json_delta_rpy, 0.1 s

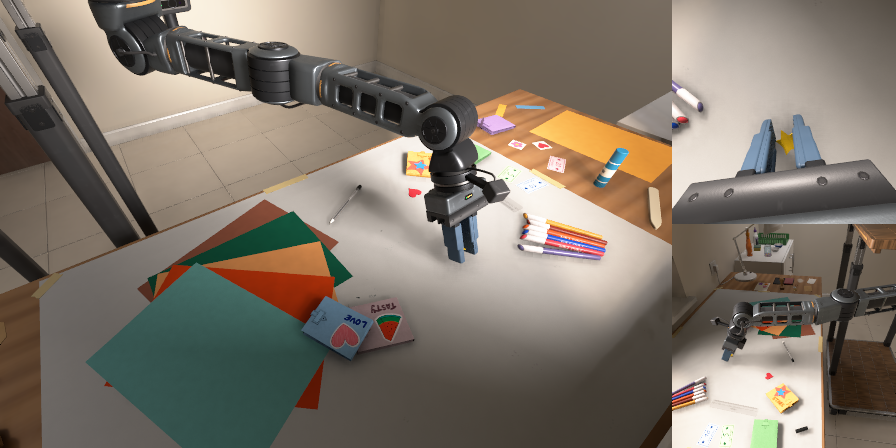R 605 -799 25, 0 -43 -90, -100 -1 0, 24. Camera 216 -990 468, 38 60 -71, 83 -56 -2

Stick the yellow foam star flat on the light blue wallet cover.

{"arm": {"position": {"x": -0.2, "y": -0.3, "z": 4.6}}}
